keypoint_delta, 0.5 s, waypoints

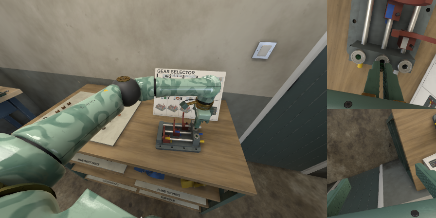R 509 44 210, 0 100 0, -93 0 36, 110. L 163 411 350, -1 100 0, 9 0 100, 8. Base. Camera 525, 0 66 75, 100 0 0

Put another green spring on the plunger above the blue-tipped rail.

R498499500501501501501501501 L500506501500499493502500508 B500500500
